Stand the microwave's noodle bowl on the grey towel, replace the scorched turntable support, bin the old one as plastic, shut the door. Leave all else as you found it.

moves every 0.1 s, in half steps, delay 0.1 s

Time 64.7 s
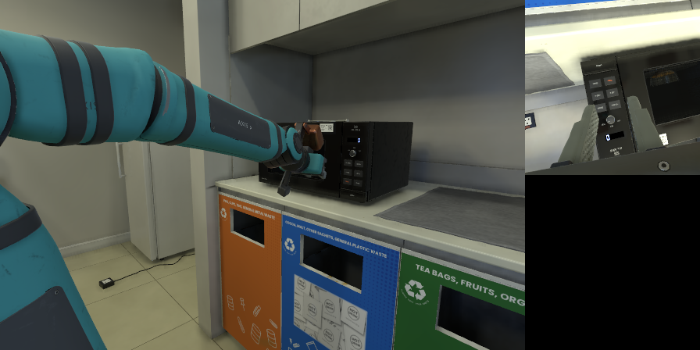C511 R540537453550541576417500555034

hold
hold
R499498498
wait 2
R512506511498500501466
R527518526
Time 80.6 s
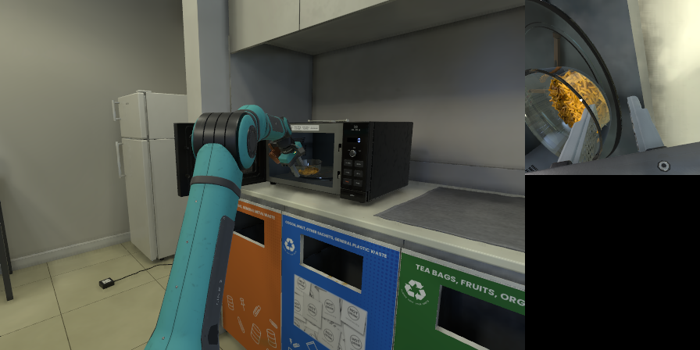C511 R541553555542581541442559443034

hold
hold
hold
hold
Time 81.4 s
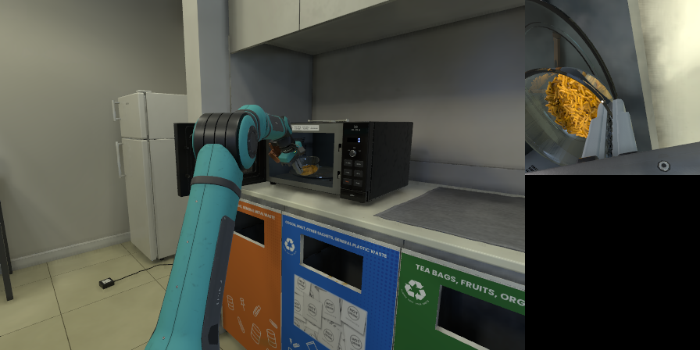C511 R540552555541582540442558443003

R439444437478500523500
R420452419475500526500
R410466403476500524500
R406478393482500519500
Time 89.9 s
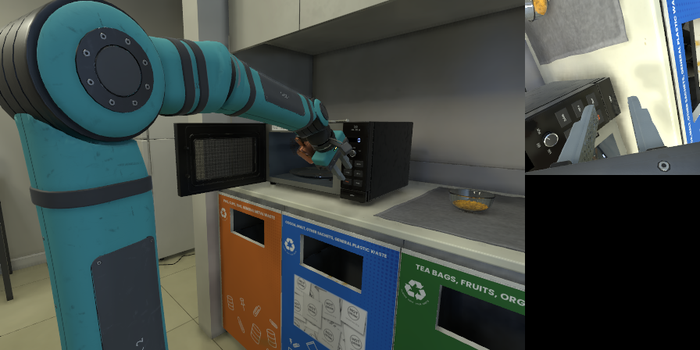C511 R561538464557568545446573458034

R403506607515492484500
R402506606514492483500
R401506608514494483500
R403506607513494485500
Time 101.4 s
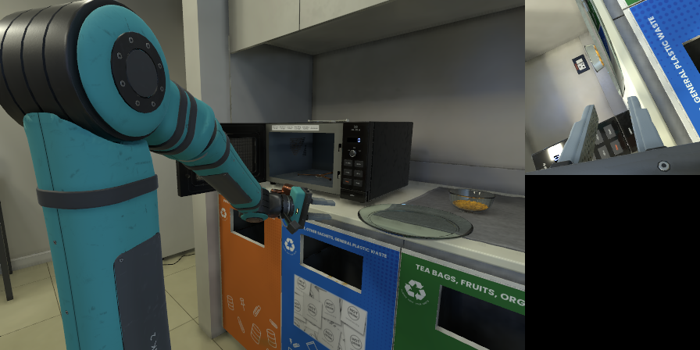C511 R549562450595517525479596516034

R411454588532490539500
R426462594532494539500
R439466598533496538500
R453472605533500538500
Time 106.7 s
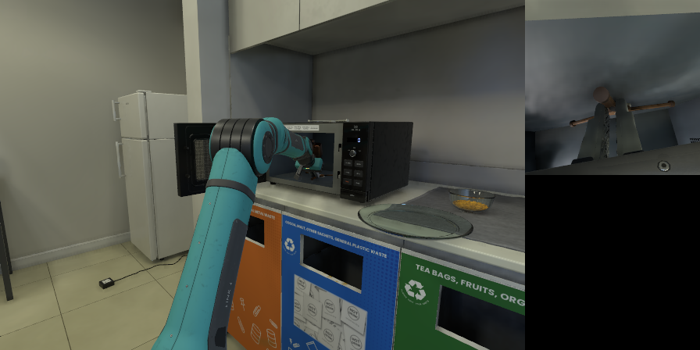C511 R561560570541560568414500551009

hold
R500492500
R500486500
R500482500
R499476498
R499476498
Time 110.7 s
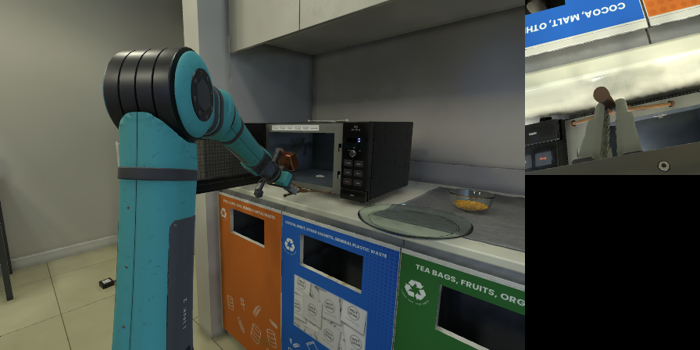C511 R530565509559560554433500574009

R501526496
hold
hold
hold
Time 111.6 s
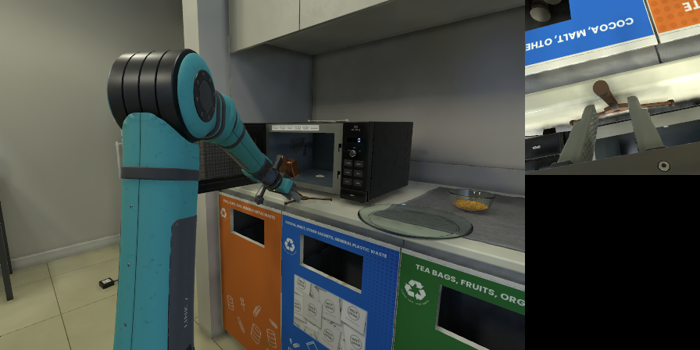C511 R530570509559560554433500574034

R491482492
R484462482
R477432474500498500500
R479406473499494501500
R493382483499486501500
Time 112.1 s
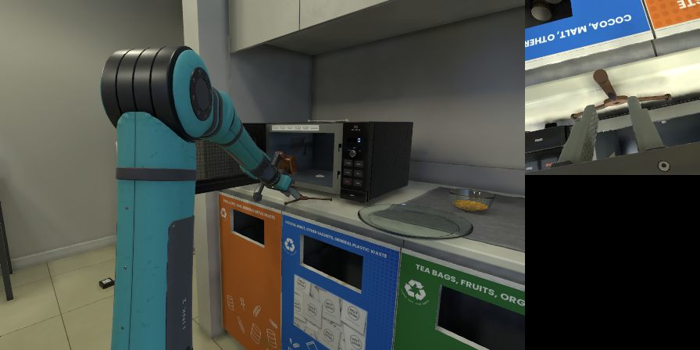C511 R528565507559560554433500574034

R511368494499480501500
R527362501499476501500
R531360503499474501500
R531358504499472501500
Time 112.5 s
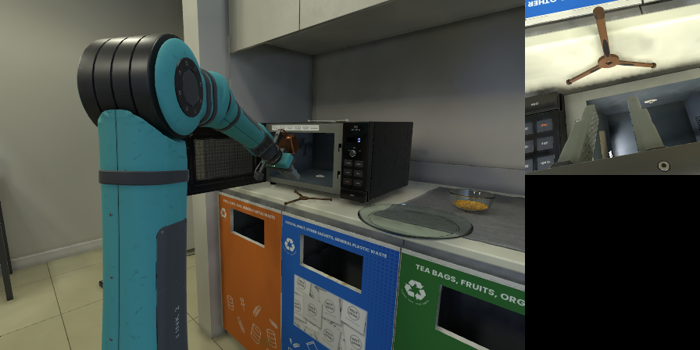C511 R529545505553561558426500568034

R532358504498472501500
R532356505498474501500
R534358505498474501500
R537360509500472500500
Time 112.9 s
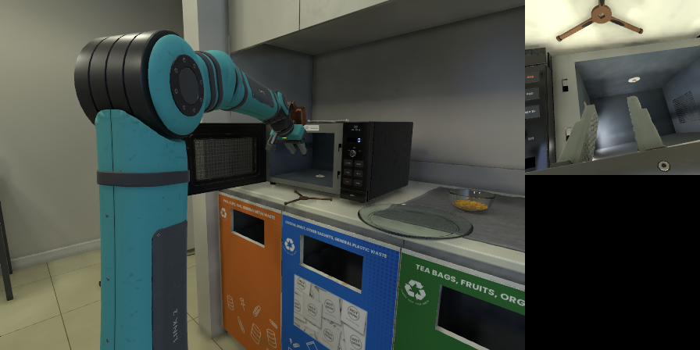C511 R534522506543563565417500555034

R543364513500470500500
R554372522500468500500
R567380531500466500500
R580394541502464499500
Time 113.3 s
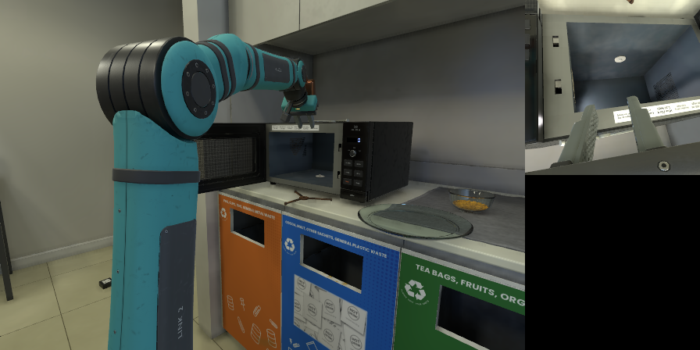C511 R541500508531564570409500541034

R590408549504464499500
R592430549506466498500
R586446549506470498500
R568464538504476499500
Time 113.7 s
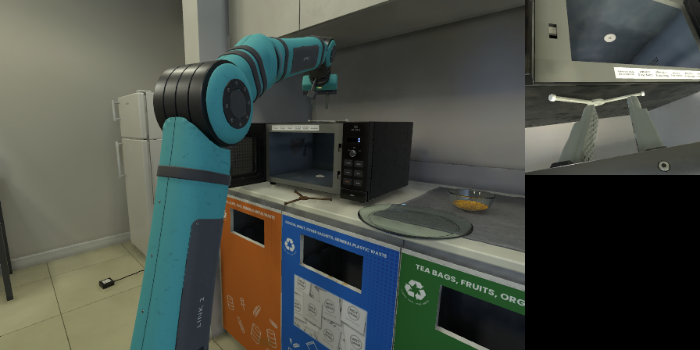C511 R555484516517563576402500522034

R550476528502484500500
R527488516
R511494507502496500500
hold
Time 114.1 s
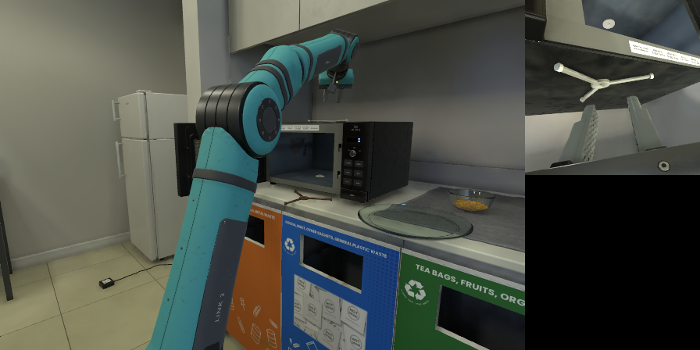C511 R565479521508562578401500510034

hold
hold
hold
hold
R496498498
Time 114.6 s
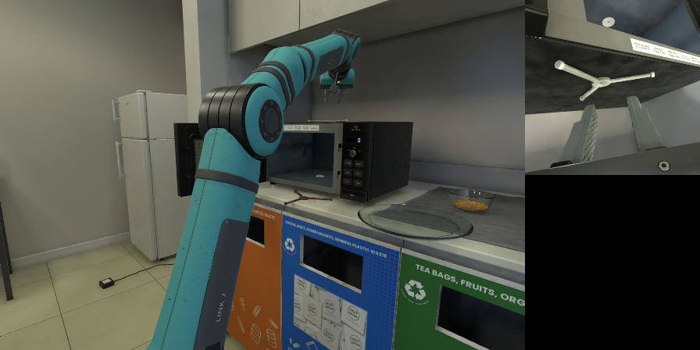C511 R565479522507561579400500510034

hold
R494498499
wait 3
R506504503500494500500
R517512508500486500500
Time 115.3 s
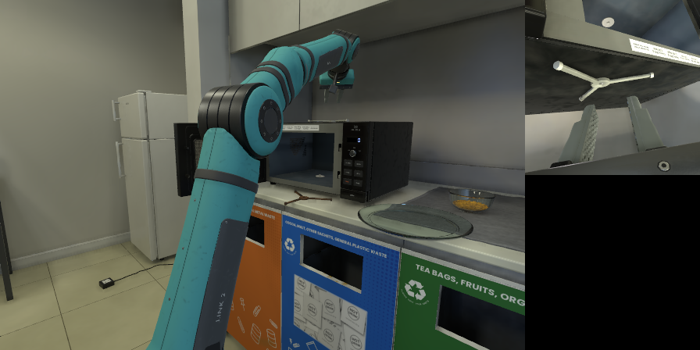C511 R565479522507561579400500510034

R534526517502476500500
R544534521502468500500
R551538522502464500500
R550540525502462500500
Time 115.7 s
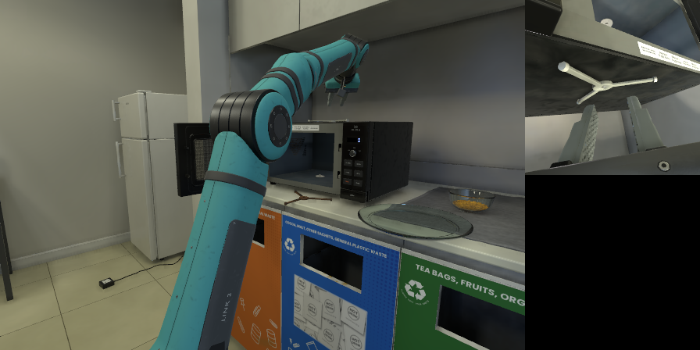C511 R569483524499561579400500499034

R542544525502466500500
R531548524502472500500
R515544519
R503534513
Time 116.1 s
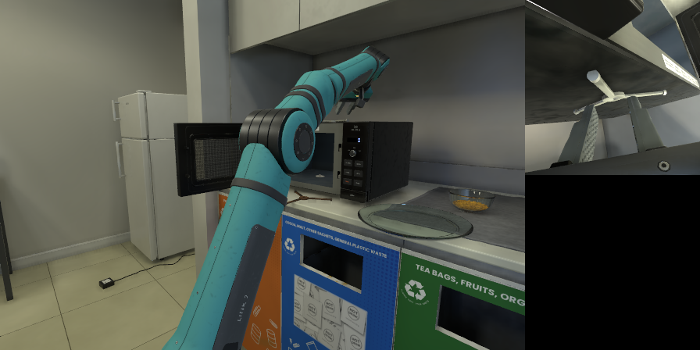C511 R577491529483561578402500479034

R496520507
R495508503500498500500
hold
hold
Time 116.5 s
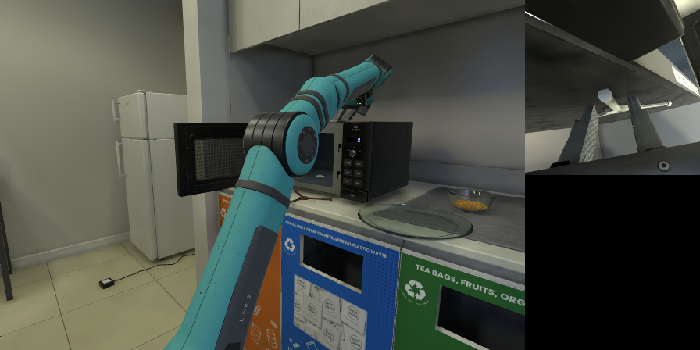C511 R578496531481560577403500476034

hold
hold
R497498497500500500466
hold
hold
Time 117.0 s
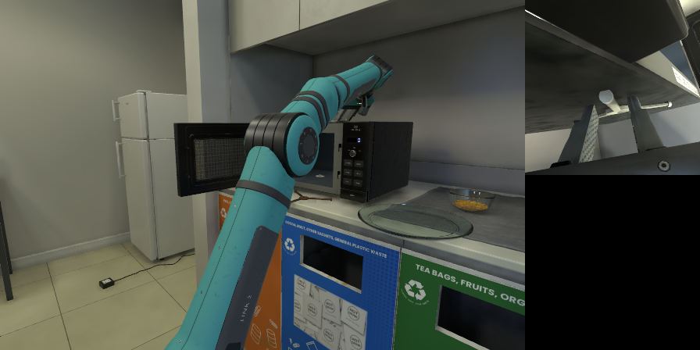C511 R578496531480560577403500475033

hold
hold
hold
R496486499
R496468499
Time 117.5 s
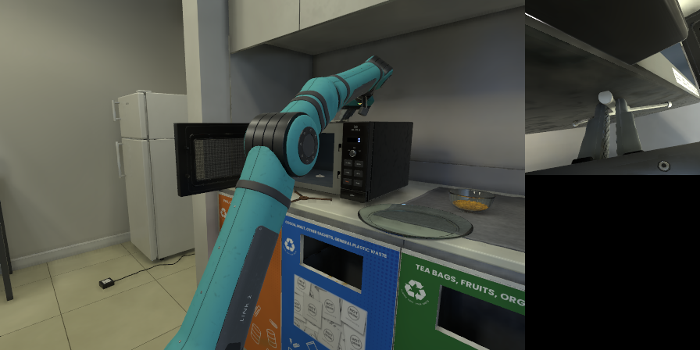C511 R578496531480560577403500475009

R482452489500504500500
R457446473502512499500
R425452452502520499500
R403466434502526499500
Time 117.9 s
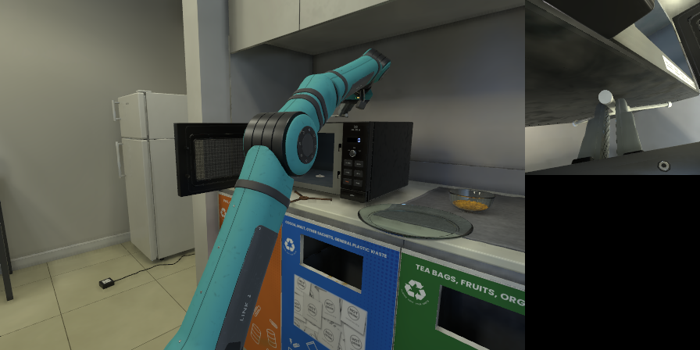C511 R575490529482560578402500478009

R392484427502528498500
R391496425502530500500
R386498424502530500500
R386496421502532500500
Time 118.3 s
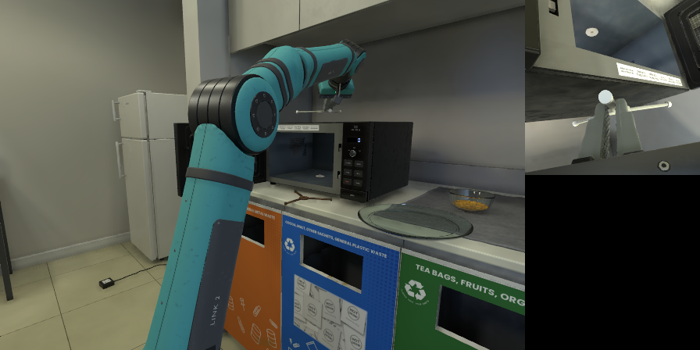C511 R558487517496559581400500495009

R384500420502532498500
R385508424502532498500
R387526429502532500500
R394550437500532500500
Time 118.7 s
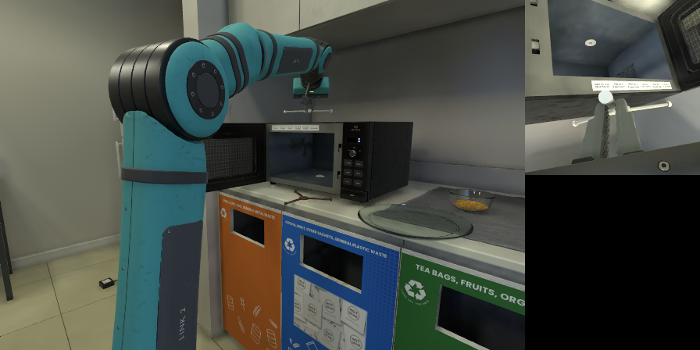C511 R539488505511558581401500513009

R407576450500532500500
R424600467500530500500
R444618483500526500500
R461630497500522500500
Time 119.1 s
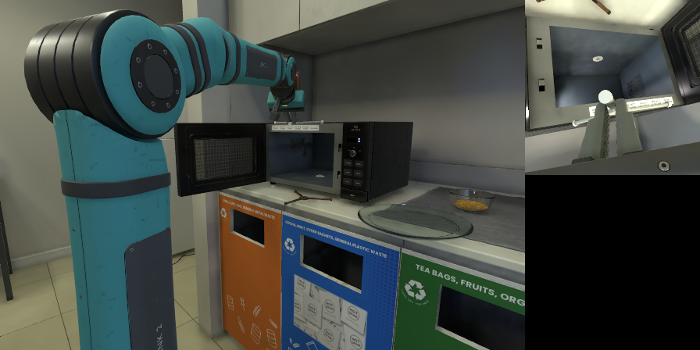C511 R524501497526557578405500531009

R473634507500520500500
R480636514500518500500
R488634524501518502500
R500630539498516501500
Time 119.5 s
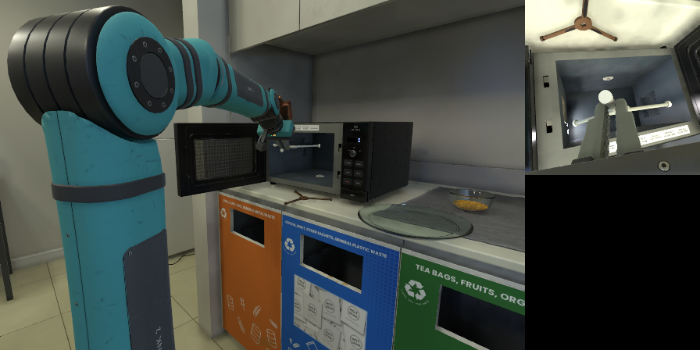C511 R520524499535557574409500542009

R516618557498514501500
R533602578496512502500
R547578593496510502500
R561556606
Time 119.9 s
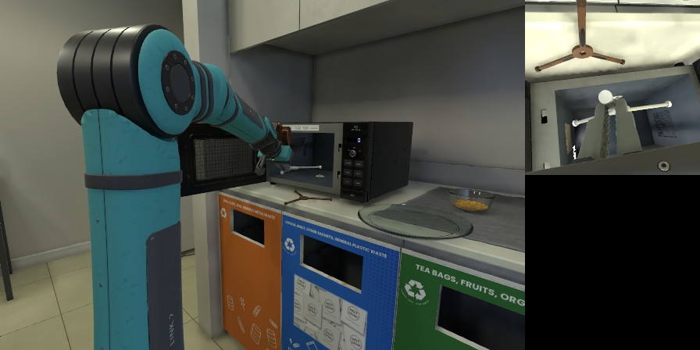C511 R522543509540558571413500549009

R568536611497504502500
R574520614
R576512616498500501500
R578508614498500501500
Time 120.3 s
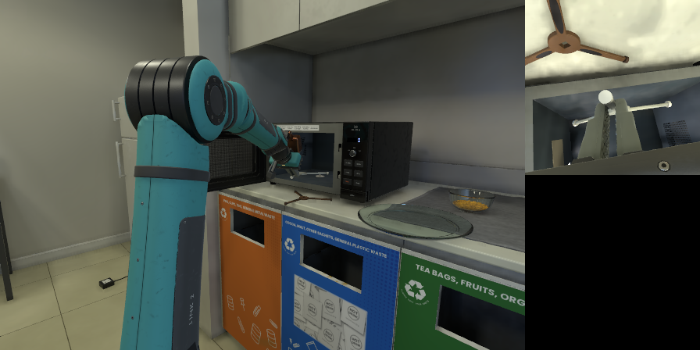C511 R534550528541561568414500551009

R573508610498500501500
R568506602498500501500
R557504584498500501500
R542502563
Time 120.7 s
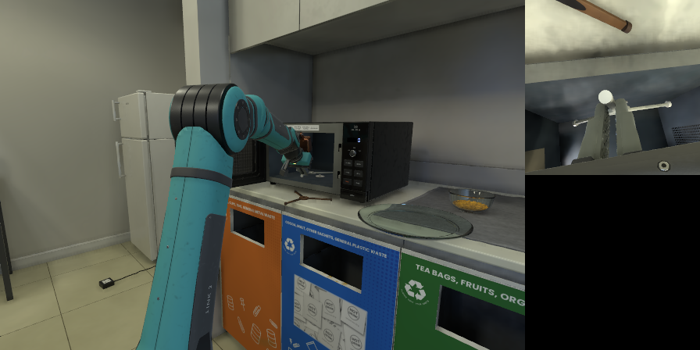C511 R546552546540563567414500551009

R526500540
hold
hold
hold
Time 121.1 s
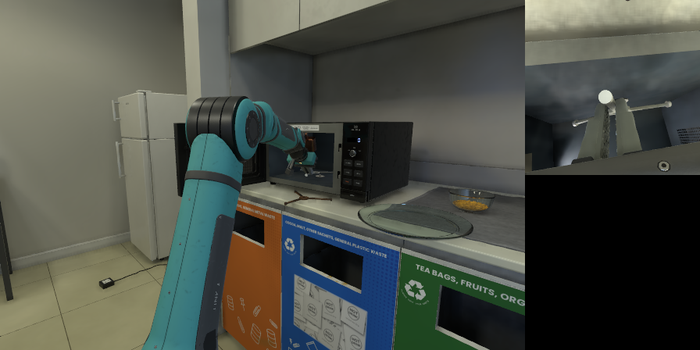C511 R551553553540563567414500551009

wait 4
R501496497
hold
hold
R508498509499500503500
R514500524
R524504539498502504500
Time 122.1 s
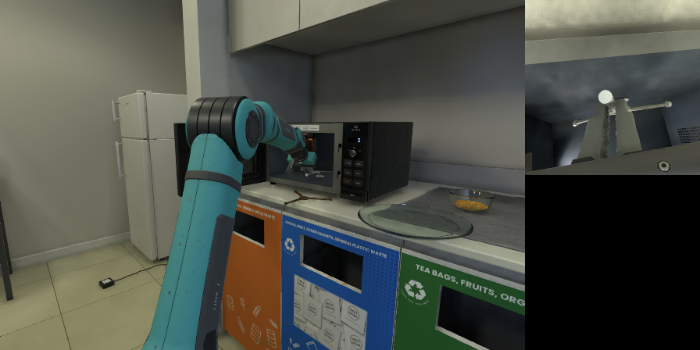C511 R551552553540563567414500551009

R530508550498502504500
R534506552498502504500
R533506550498500504500
R527508540496500505500
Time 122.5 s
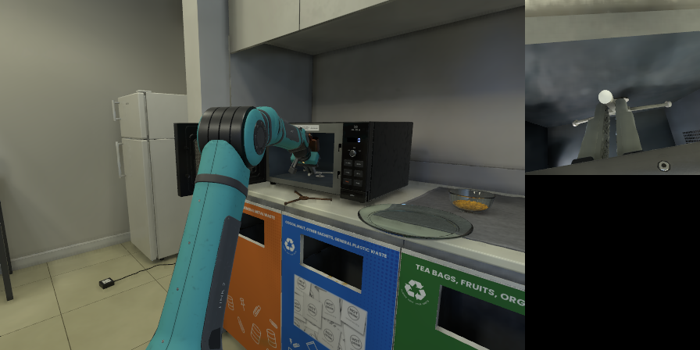C511 R555554561539565565415499552009

R518510526496500505500
R510508513
R502502503
hold
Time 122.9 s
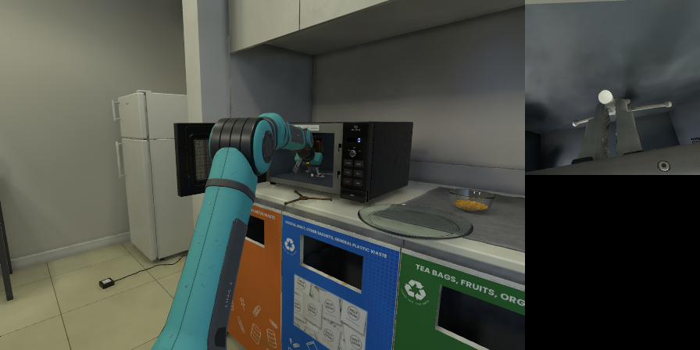C511 R559556567537568564415498552009

R495500496
R495500496
R494500494
hold
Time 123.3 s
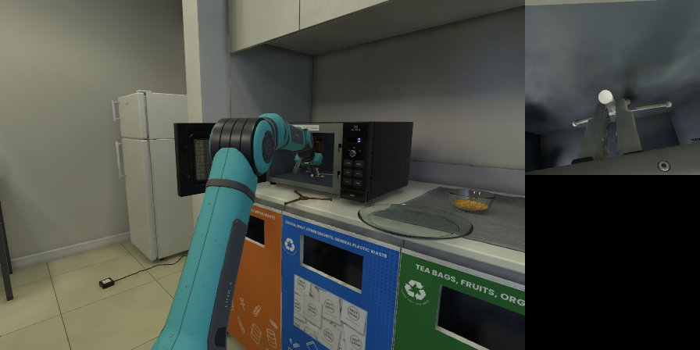C511 R559556567537568564415498552009

R496498493
R497500495502500496500
R497504495507500493500
R500510496511500491500
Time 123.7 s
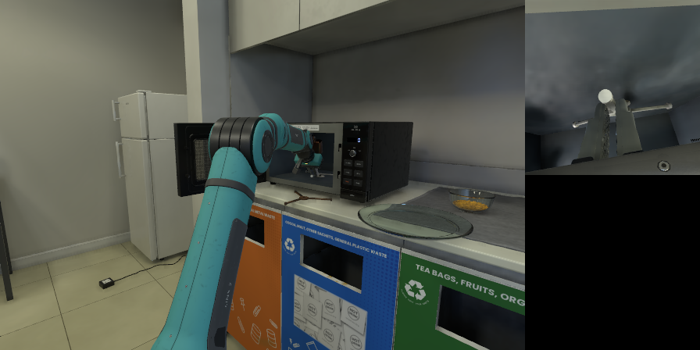C511 R559557566537567564415498552009

R501512497513500490500
R501510497
hold
hold
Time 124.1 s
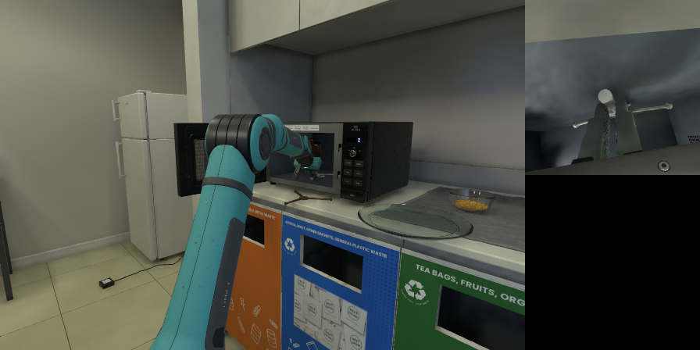C511 R559559566541561568414499552009

hold
hold
R500498500500500500525
hold
hold
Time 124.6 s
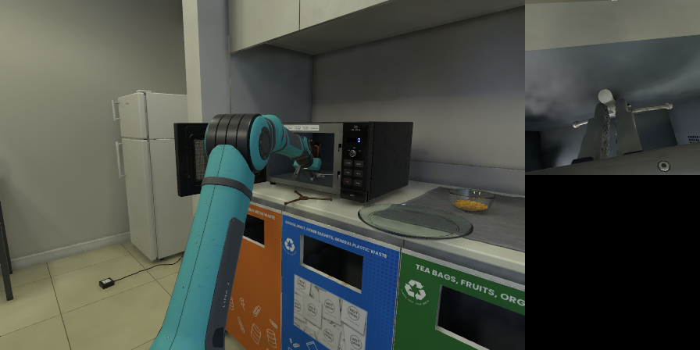C511 R559559566541560568414499552017

R499496498
hold
hold
R492482486
R483470473501502497500
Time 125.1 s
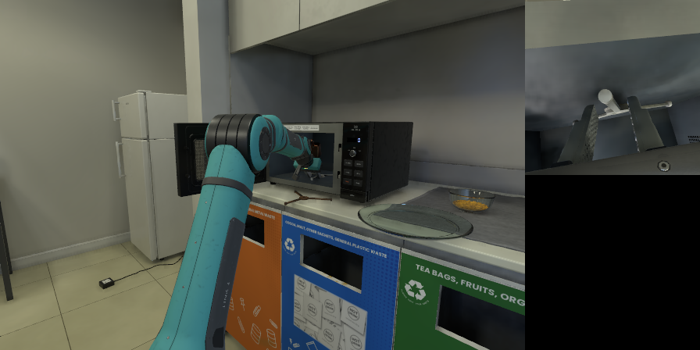C511 R559559566541560568414499552034

R466460448499502494500
R450460425498504489500
R435466406496504486500
R427468394495506484500
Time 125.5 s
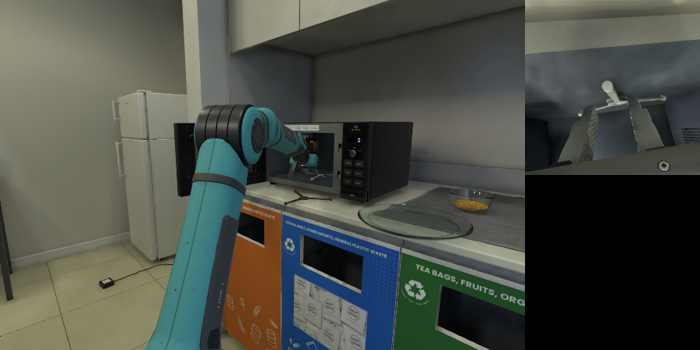C511 R553554558544559567415503553034

R425472389494506483500
R427472385494506483500
R432476382491506479500
R439478377487504477500
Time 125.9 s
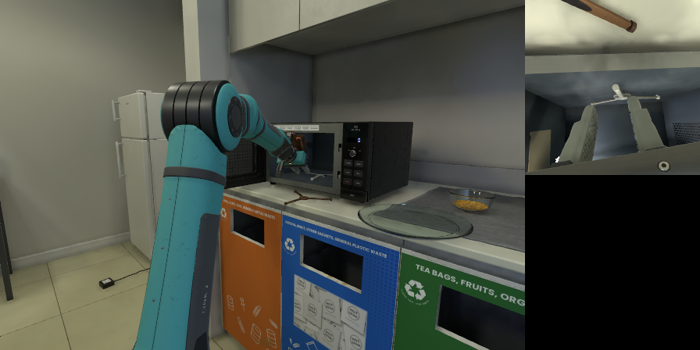C511 R541549540552556564418513555034

R453482370483504475500
R464484364481502472500
R480490360477500470500
R494494360474500467500
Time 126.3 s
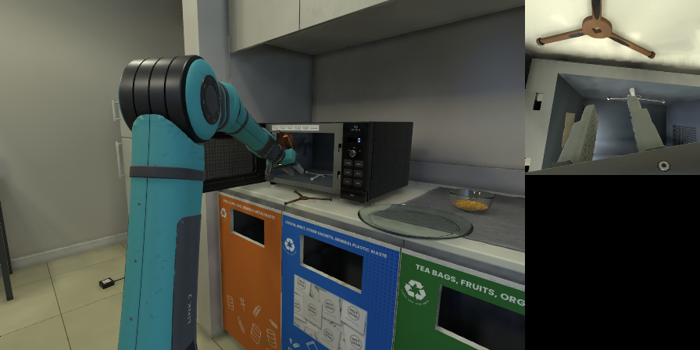C511 R533547518561553558422530555034

R508500362469498466500
R518502368468498464500
R524502369466498465500
R530504372468498466500
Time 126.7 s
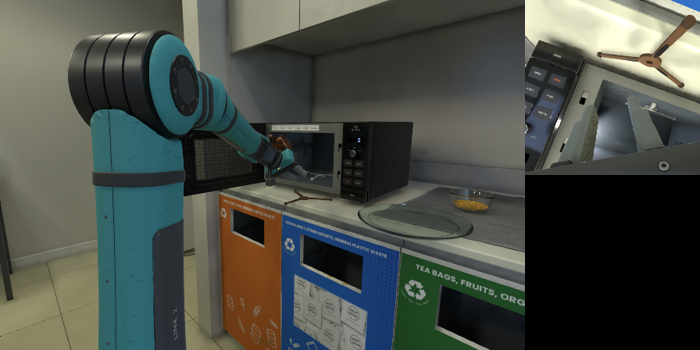C511 R534547496571549551430553547034

R532504374466496467500
R534506379467496467500
R538506383466496467500
R542506385466496469500
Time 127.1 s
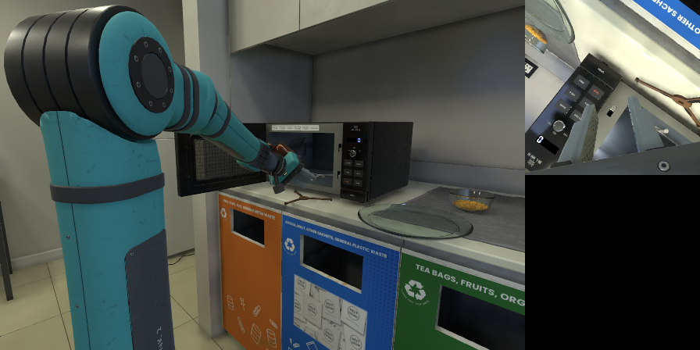C511 R540548475579543544441574533034

R548506392463494470500
R551508396463494471500
R557510401461492471500
R558510405463492473500
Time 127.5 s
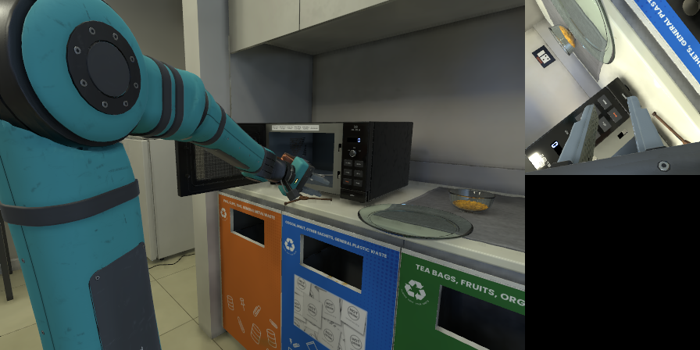C511 R548549458584537539455588514034

R556508415465494476500
R550506426471494478500
R539506445478496484500
R526504461483498488500
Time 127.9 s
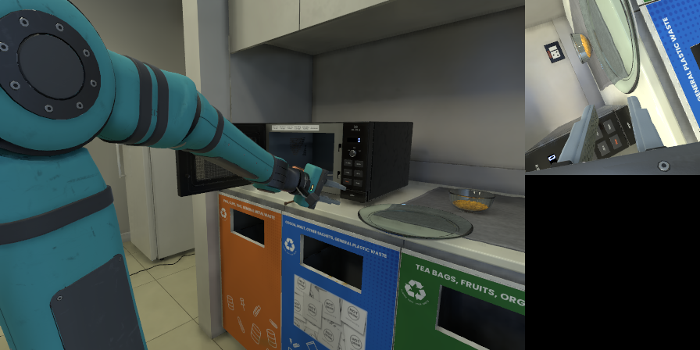C511 R557551444588532536467594494034

R513502476
R506498487495500496500
hold
hold
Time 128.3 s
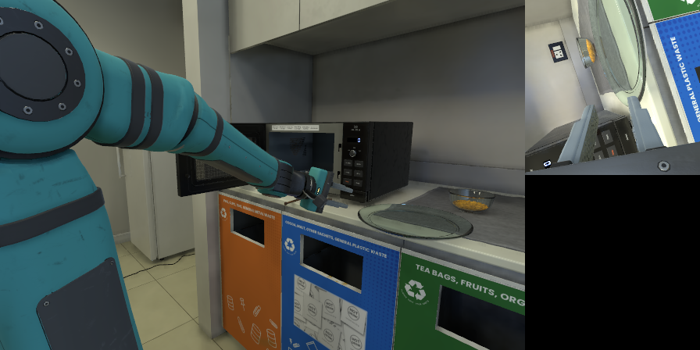C511 R560552440589531534471595489034

R498498499
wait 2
R503510497502504494503
R507524494504508489500
R510544491505514483500
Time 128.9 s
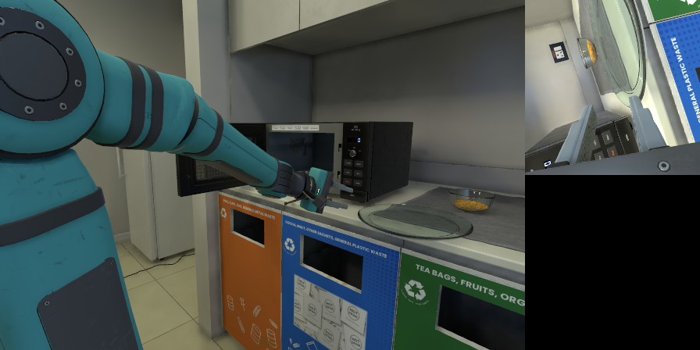C511 R560552440589530534472595489037

R512556490507520477500
R513564488508524473500
R517566489508524471500
R527556494506520473500
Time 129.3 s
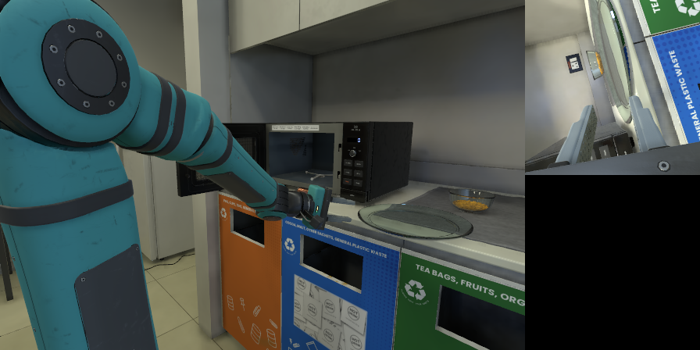C511 R562562439596517524484599495037

R540544496506514477500
R551526501505510483500
R555512503
R556502506501502494500
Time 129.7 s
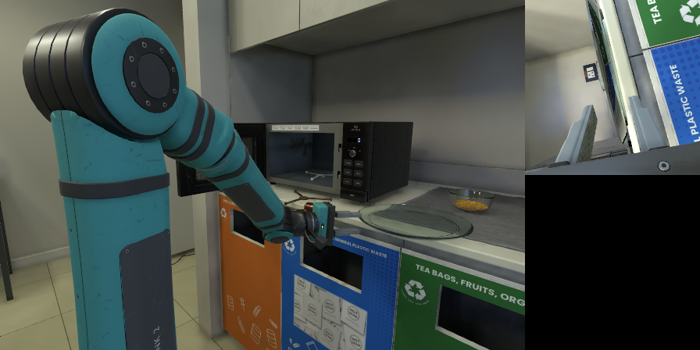C511 R569569438599504517496600499037

R554500506501500494500
R549500507
R541500507501500496500
R526498504
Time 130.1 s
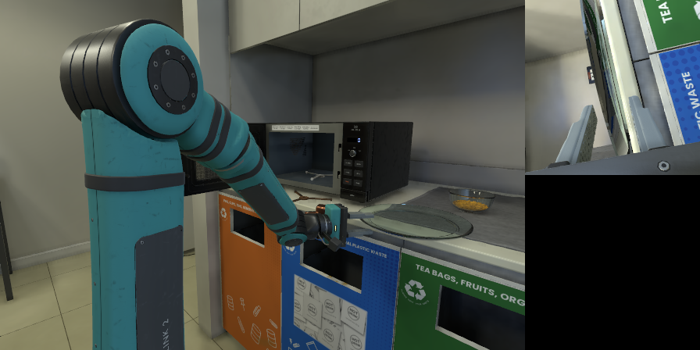C511 R578570440599501516499600500037

hold
hold
hold
R499498498500500500463
hold
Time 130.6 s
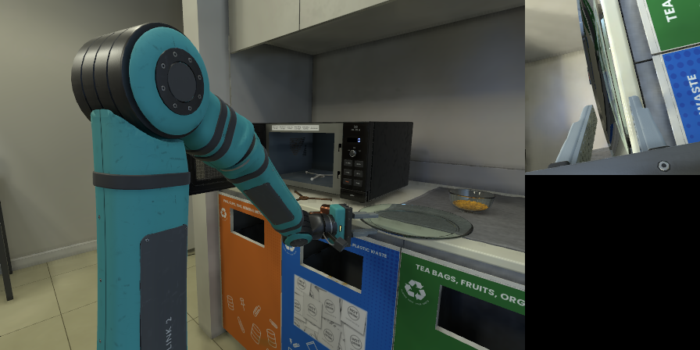C511 R580570440599500516500600500037

hold
hold
R498490498501500496500
R494474497501500494500
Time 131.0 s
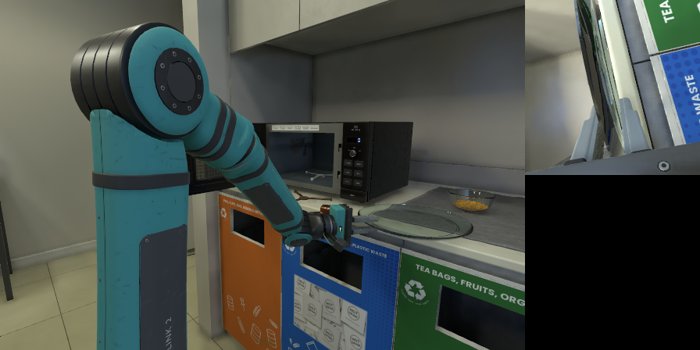C511 R580570440599502516498600500018

R484458498501500492500
R454448494502498490500
R419452492503494488500
R387460491503492486500
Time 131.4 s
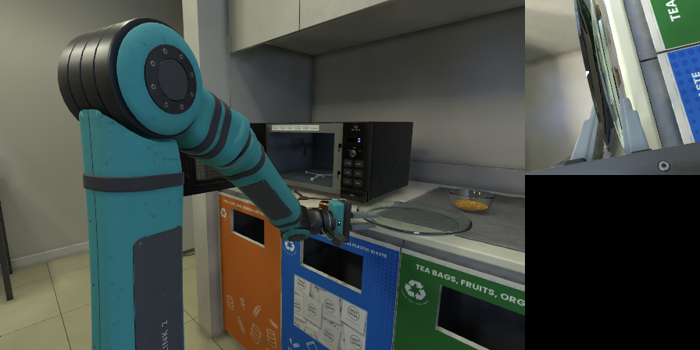C511 R578566440599502516498600500018

R372468492502490488500
R365474505502490489500
R363478510502488492500
R365476522502486492500
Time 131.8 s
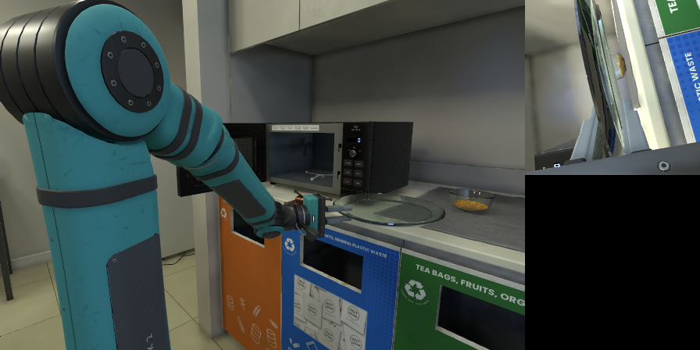C511 R558562439598500521500600500018

R369476545501484493500
R381476570501482492500
R383478579503480492500
R393478592502480492500
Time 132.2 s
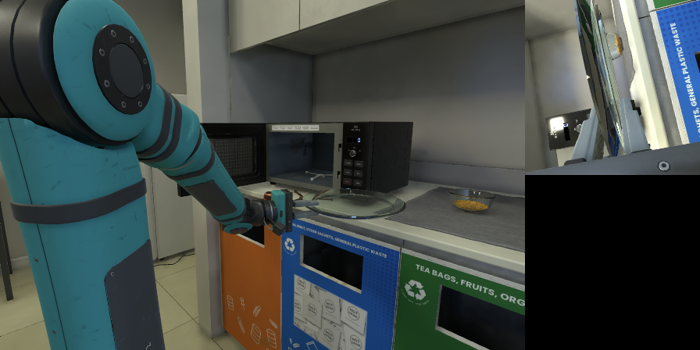C511 R537559445596500529500600500018

R394478594502482492500
R396476599502482492500
R396478599503482492500
R402478604502480494500
